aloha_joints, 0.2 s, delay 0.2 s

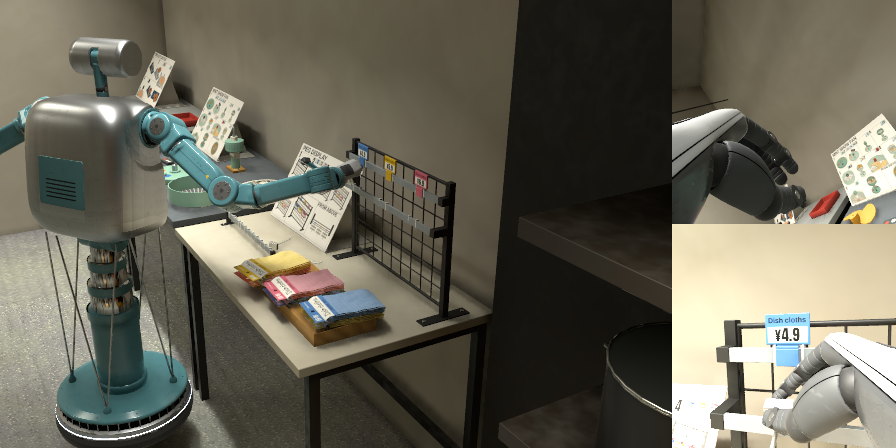R joints -19 52 83 61 106 -72 -21, 276 -751 311, 74 36 -56, 63 -65 42, 2, tips 15 34 124, 16 57 125, 6 45 63. L joints -38 49 48 127 49 -11 16, 448 476 331, 82 0 -58, -58 1 -82, 13, tips 15 -33 124, 22 -61 126, 4 -61 125. Torso joints 293. Base. Camera -1660 -1629 1005, 84 40 -37, 43 -90 0
[-0.659, 0.858, 0.846, 2.209, 0.852, -0.186, 0.273, 0.14, 0.015, -0.033, 0.124, 0.022, -0.061, 0.126, 0.004, -0.061, 0.125, -0.332, 0.915, 1.447, 1.064, 1.841, -1.265, -0.359, 0.02, 0.015, 0.034, 0.124, 0.016, 0.057, 0.125, 0.006, 0.045, 0.063, 0.293, 0.000, 0.000, 0.000]

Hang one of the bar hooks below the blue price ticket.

[-0.659, 0.858, 0.847, 2.209, 0.853, -0.187, 0.274, 0.14, 0.015, -0.033, 0.124, 0.021, -0.062, 0.126, 0.004, -0.060, 0.126, -0.270, 0.985, 1.379, 0.943, 1.844, -1.245, -0.415, 0.00, 0.016, 0.048, 0.119, 0.018, 0.045, 0.121, 0.006, 0.044, 0.063, 0.293, 0.000, 0.000, 0.000]
